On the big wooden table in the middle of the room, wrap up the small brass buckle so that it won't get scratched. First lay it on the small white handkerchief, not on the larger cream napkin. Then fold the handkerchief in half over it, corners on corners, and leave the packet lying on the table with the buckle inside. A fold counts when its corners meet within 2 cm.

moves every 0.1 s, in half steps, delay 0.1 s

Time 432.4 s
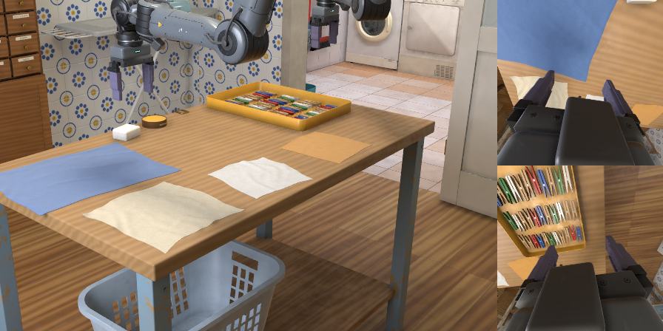C521 R566608811500600500564500577094e587561723 L427614662500600500564500577094e497566606

hold
B501501504
B504502515
B509504529
B513506543
B516508554
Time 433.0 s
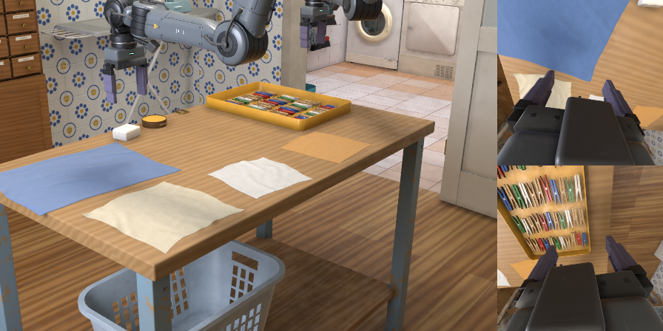C521 R552608811500600500559500581094e581561725 L422614654500600500559500581094e497567604

B519510563
B520511568
B521511571
B520511570
B519510566
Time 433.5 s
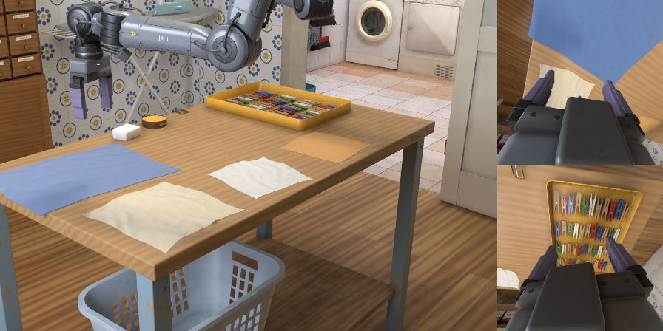C521 R495608804500600500537500593094e546561727 L409614619500600500537500593094e494566590

B517509559
B515508550
B512506538
B507503525
B502501511
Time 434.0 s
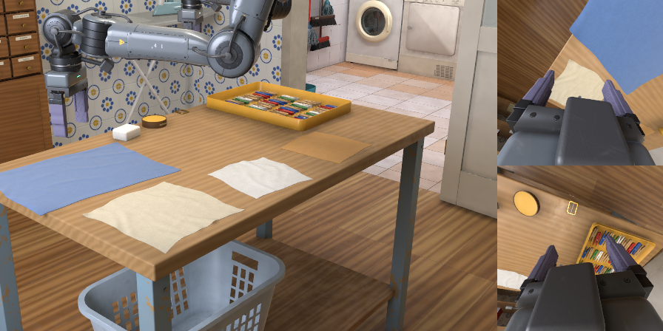C521 R453608788500600500518500598094e516561723 L405614590500600500518500598094e494567577

hold
hold
hold
hold
hold
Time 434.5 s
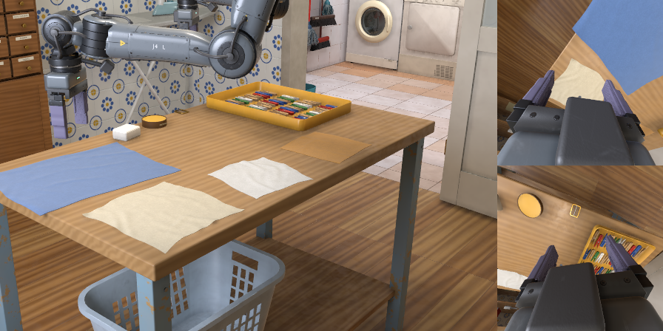C521 R452608787500600500517500599094e514561722 L405614589500600500517500599094e495566576

R498510500502506504497 L510508510500506500494
R496522500504512508490 L524518522500514500481
R494538498506516512500 L540528534500524500500
R488548500508522518483 L548536542500530500467
R488554498508526520500 L552538548500534500500
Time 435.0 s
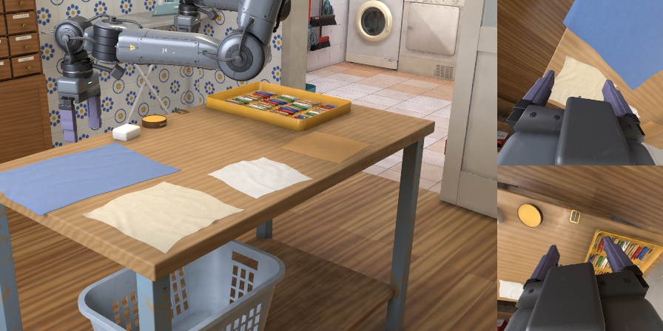C521 R450614787493600504527498596080e516562719 L412618595500600500530500595090e499568577

R488554498510526520492 L554540548500536500463
R486554498510526520500 L554540550500536500500
R488556500510526520493 L554540550500534500478
R488554500510526520500 L554540548502534500500
R488550498508524520496 L552540546502534500492
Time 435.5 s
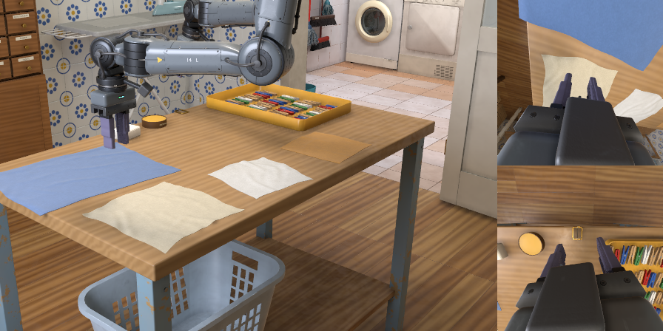C521 R447630787477596517551498586062e518566710 L427630609500600500560500580032e510570576

R490544498508520516500 L544534540500528500500
R490532500506516512500 L532524532500520500500
R494518500504510508500 L518514518500512500500
R496508500502504504500 L508506508500506500500
hold
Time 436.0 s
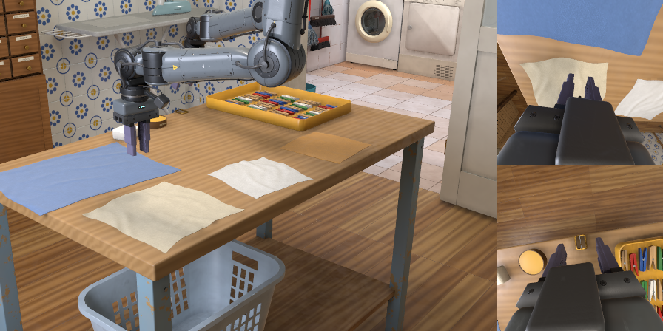C521 R445639787469591526564500577058e517566704 L436637617500600500575501566024e515570574

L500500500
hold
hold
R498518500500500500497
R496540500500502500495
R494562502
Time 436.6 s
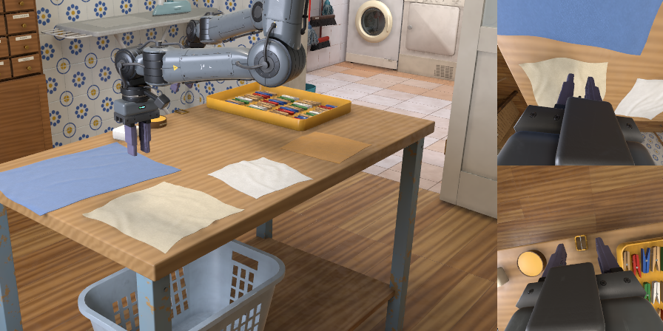C521 R444642787468591526564500577058e517566705 L436637617500600500576500566024e516570574

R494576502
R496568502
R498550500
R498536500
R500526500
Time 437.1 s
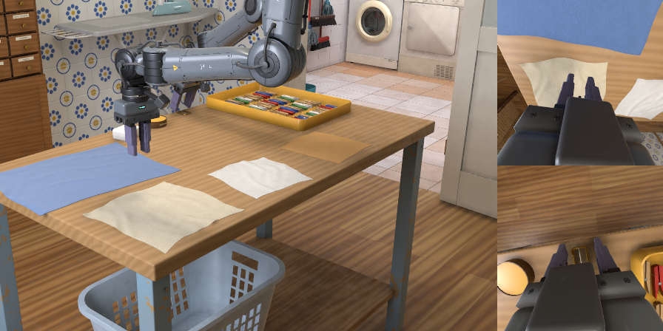C521 R443659787469591526564500577053e512563713 L436637617500600500575500566024e516570574

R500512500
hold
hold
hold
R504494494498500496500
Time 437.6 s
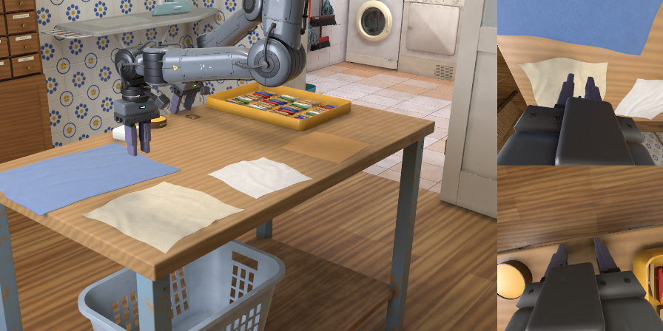C521 R443660787469591526564500577053e511562715 L436637617500600500575500566024e516570574

R510478484494500492500
R526474466488502486500
R542486448484502480500
R542508448486502482500
R530526464490502488500
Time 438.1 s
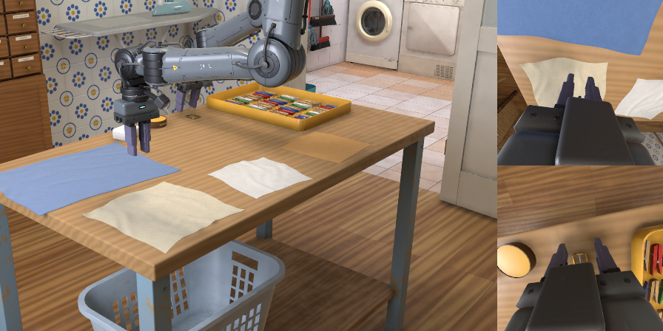C521 R449657778480597517565500576053e514565709 L436637617500600500575500566024e515570575

R516528484494502494500
R504524496
R500514500
hold
hold
R506510492500500500488
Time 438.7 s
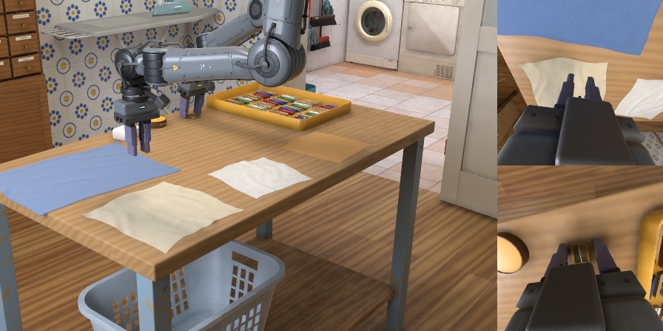C521 R453661775485598513566500575053e515565708 L436637617500600500575500566024e516570574

R512508484500500500474
R514508484 L502500498
hold
hold
hold
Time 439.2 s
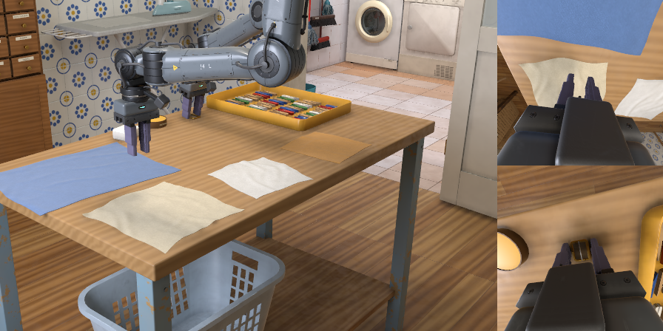C521 R453661773485598514566500575034e516566706 L436637617500600500575500566024e516570574

R506508496
R506506496500498500491
R506490492500494500500 L502502498500504500500
R506470486500488498500 L502502498500508500500
R502448476500478500500 L500502500500510500500
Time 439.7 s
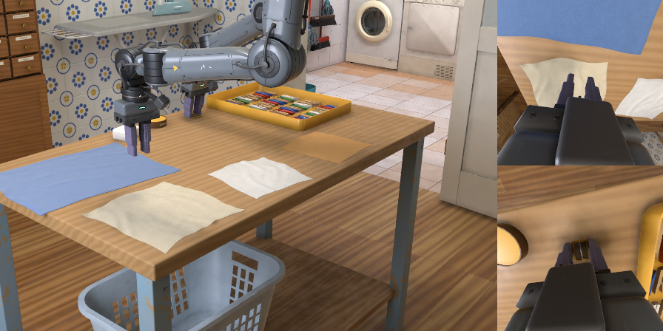C521 R455659772484598513564500577034e518566705 L437637617500600500577500564024e516570574

R506440462500470500500 L498502500500514500500
R512456436500468500500 L502502498500518500500
R513476416500468500500 L502504498500520500500
R515492404498468500500e546506440 L500504498500522500500
R515498402498468500500e546502442 L500504500500522500500
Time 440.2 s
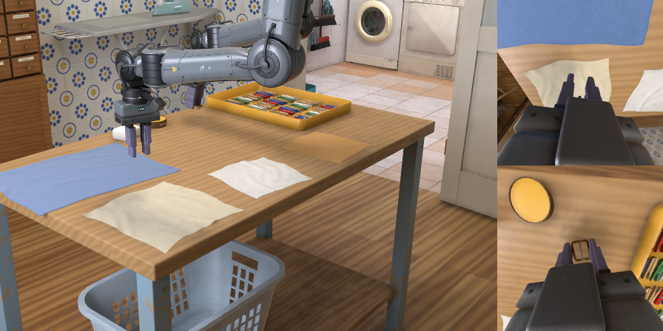C521 R457648756482598509540499592034e530570693 L437638617500600500586500551024e515570574

R515500402500468500500e550498448 L500502500500522500500
R517502402500468500500 L502504500500522500500
R515502400500468500500 L502504500502522500500
R515500400500470500500e556494476 L500504500502522500500
R515500402498470500500e558494488 L500504500500520500500
